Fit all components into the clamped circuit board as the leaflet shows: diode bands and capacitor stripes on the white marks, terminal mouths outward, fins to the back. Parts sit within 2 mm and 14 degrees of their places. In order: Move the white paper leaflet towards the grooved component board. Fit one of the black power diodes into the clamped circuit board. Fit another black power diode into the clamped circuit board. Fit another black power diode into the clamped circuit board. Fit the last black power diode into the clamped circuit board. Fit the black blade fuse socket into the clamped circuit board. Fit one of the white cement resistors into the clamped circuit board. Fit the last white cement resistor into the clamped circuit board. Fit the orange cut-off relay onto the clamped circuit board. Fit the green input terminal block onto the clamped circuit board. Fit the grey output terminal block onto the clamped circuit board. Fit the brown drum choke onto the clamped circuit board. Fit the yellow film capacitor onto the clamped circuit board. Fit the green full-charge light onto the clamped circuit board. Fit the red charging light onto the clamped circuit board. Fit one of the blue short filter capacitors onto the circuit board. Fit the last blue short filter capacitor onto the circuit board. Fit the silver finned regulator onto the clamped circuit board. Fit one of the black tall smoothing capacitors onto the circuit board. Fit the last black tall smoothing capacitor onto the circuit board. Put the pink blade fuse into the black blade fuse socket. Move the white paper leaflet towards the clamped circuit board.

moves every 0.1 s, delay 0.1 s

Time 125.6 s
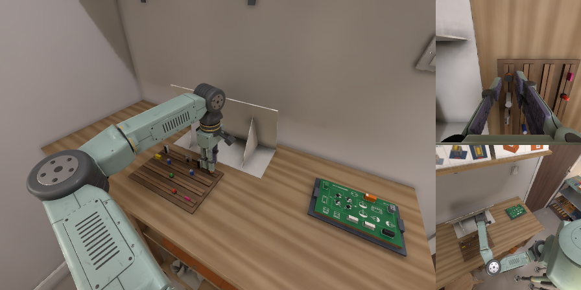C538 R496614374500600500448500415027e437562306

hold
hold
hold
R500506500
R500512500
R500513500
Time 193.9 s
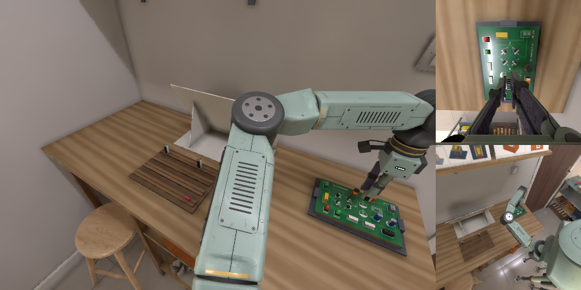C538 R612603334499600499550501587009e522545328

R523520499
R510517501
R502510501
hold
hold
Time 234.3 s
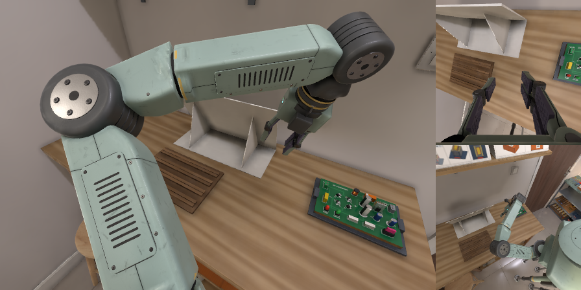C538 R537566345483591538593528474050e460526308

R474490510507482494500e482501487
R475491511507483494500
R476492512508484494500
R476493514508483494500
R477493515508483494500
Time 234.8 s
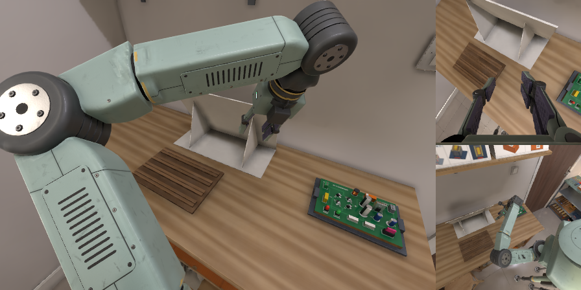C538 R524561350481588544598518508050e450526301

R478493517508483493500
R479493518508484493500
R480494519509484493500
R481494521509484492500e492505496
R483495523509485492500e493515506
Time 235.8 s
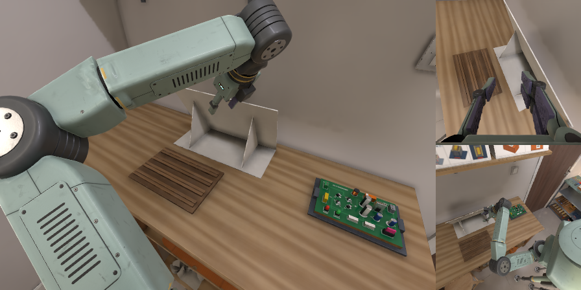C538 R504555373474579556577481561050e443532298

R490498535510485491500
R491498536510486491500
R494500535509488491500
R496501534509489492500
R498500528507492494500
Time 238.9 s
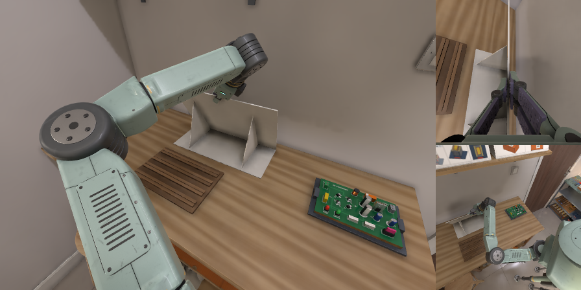C538 R501566406471571564543450575002e450541311

R500483498500501500500
R500480491501507500500
R499482483501514500500
R499476480501517500500
R500468480501516500500
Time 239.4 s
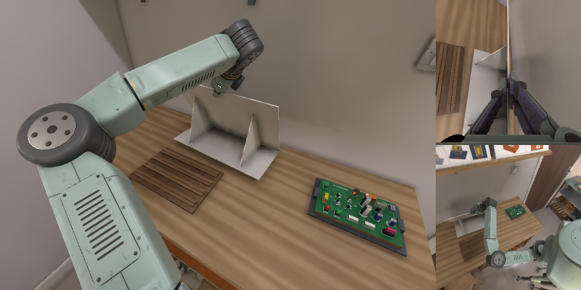C538 R501558401480571567553451569002e447540307

R502467481501515500500
R502472481501516500500
R502484481501517500500
R502494480501518500500
R503499479501519500500
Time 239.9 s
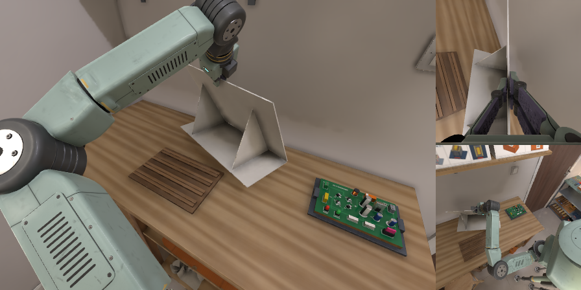C538 R502546391501571570572451549002e438540298

R504499479501519499500e483525492
R504500479500519499500e486524494
R505500480500519499500
R505499480500519500500
R507499480501519500500
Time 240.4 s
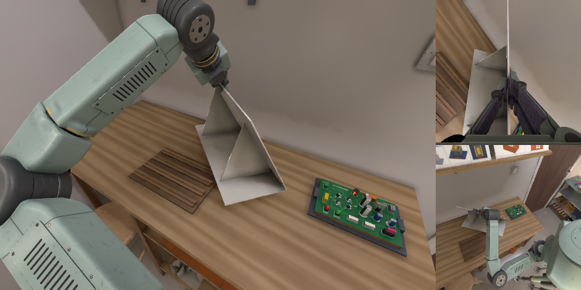C538 R504546380526571565584450521002e429551293

R508500480500519500500
R508500480500519499500
R508500481500519499500
R508500481500519499500
R510499481500519500500
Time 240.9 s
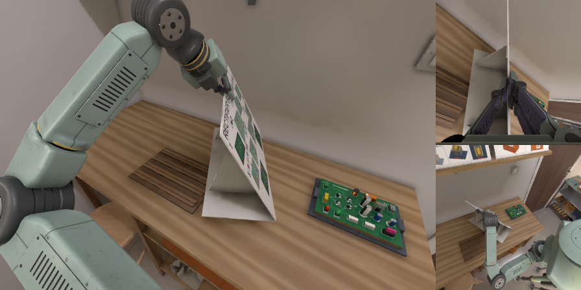C538 R509546369547571552586451490002e427560293

R511499481500518500500
R511500481500519499500
R511500482500519499500
R511500482500519499500
R513499481500518499500
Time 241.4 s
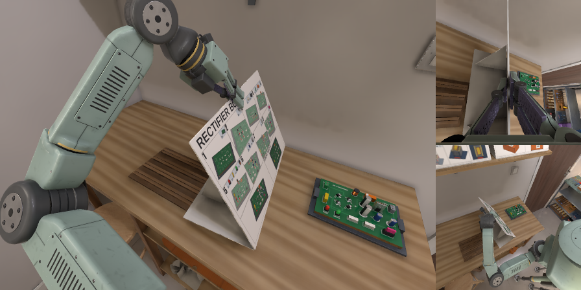C538 R514546359562571532577451460002e428567297

R513499481500519499500e509510513
R513499482500518500500e511508515
R508500489500511500500
hold
hold
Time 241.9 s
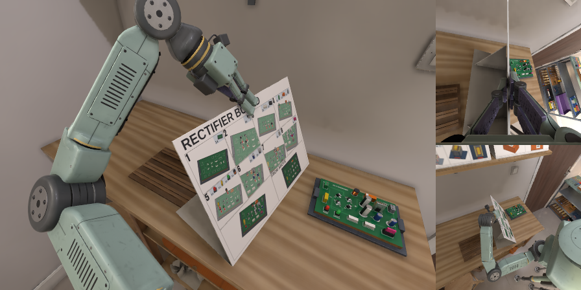C538 R520546351568571515564451441002e433570303

R500499500499500499500
hold
R501499499499501499500
R506499493500508500500
R511499485500515500500
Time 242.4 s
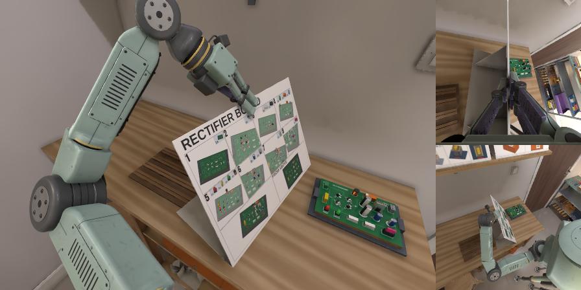C538 R520546351569571513562450440002e433571303

R515500482500519499500
R516500482500519499500
R516499482500519499500
R517499480499519500500
R517499481499519500500e511493510
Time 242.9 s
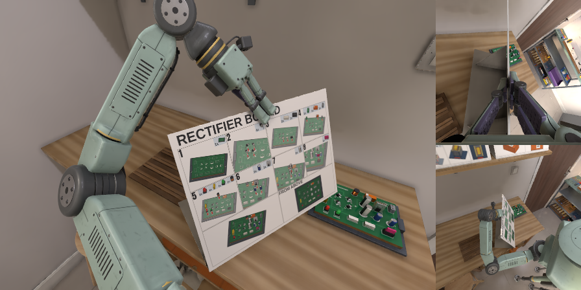C538 R528546341570571489538450422002e440572311

R518500481500519499500e510490508
R518499481500519499500
R519500481500519500500e516491512
R519499482499519500500e515486510
R519499481500519500500
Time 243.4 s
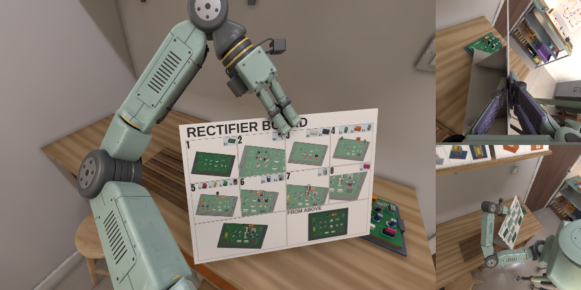C538 R537546332562571468512450414002e447568317

R519499482500518500500
R520500482500519500500e522492513
R520500482499519500500e520487510
R521500481499519500500e525488512
R521504481499519500500e529495514
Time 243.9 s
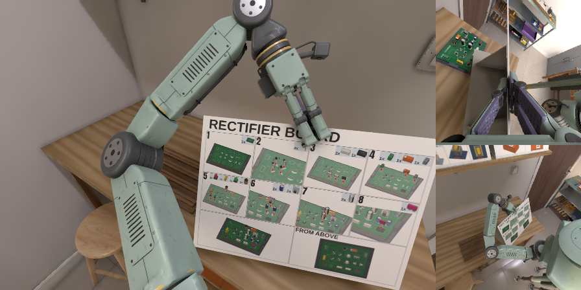C538 R548546322545571446478450416002e458562323

R520510482500518500500e525496511
R518518485499515499500e516499507
R514526488499512500500e512505506
R507532494499507500500
R502535498
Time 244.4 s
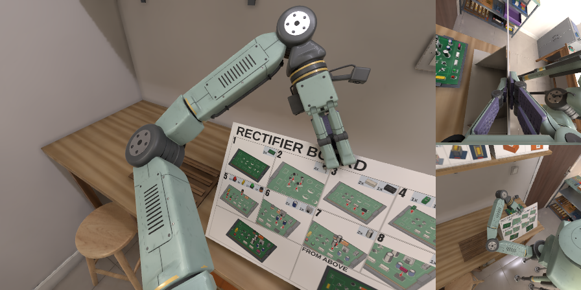C538 R557555314528571435456450426002e468562328

R499527500
R499517500
R500509500
R500505501500500501500
R500503500
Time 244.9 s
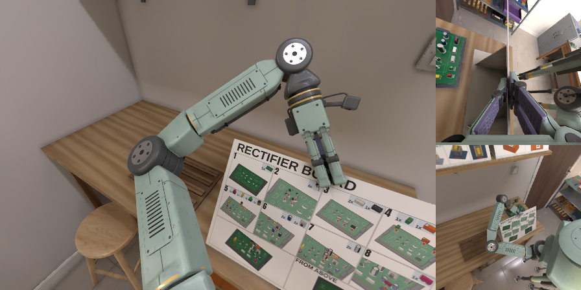C538 R557566314528571435455449426002e467570329

hold
hold
R500501500501500499514
hold
hold
hold
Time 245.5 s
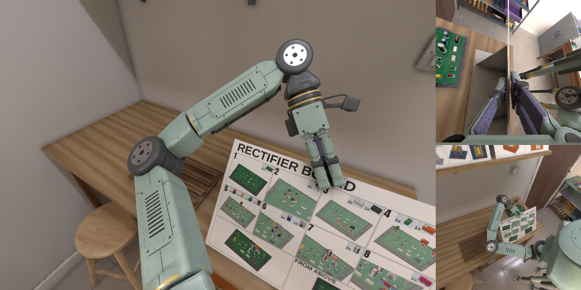C538 R557566314528571435455450426012e467570329

hold
hold
R500498501500500500525
R501495502
R503489505500500500540
R506483508
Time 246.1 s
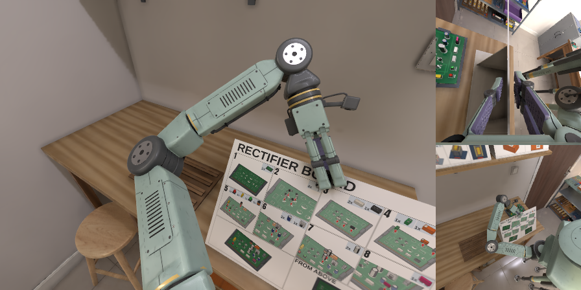C538 R557565314528571435455450426025e467569329

R507478511
R507476512e513477502
R507477511e508470498
R506481509500500500500e506474497
R504486507e507484499
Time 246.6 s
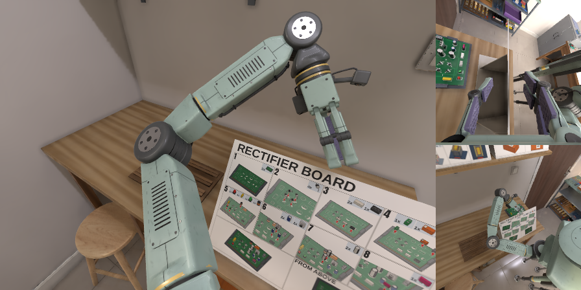C538 R561555320528571435455450426060e473559330

R503492504e505493500
R502495502
hold
hold
hold
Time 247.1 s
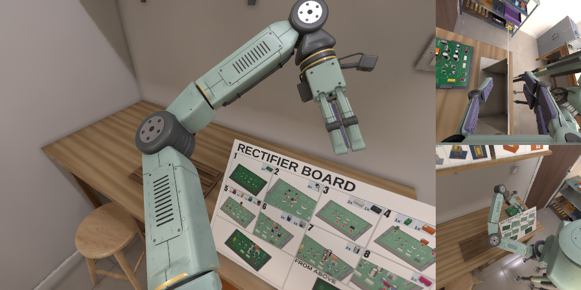C538 R562550322528571435455450426060e475554329

hold
hold
hold
hold
hold
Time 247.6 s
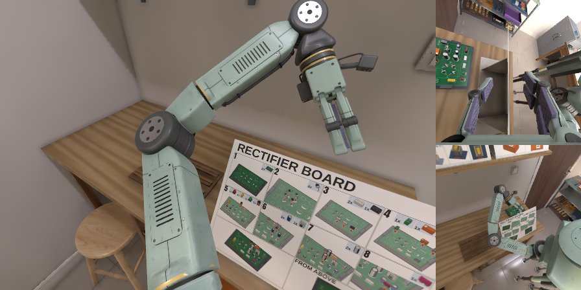C538 R562550322528571435455450426060e475554329

hold
hold
hold
hold
hold
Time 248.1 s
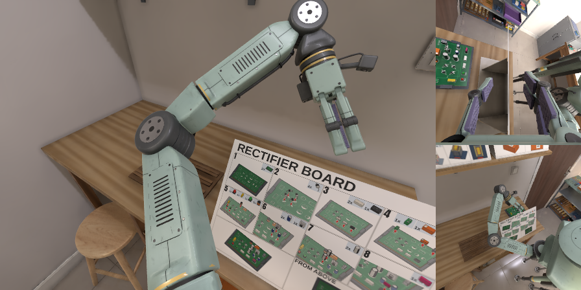C538 R562550322528571435455450426060e475554329

done
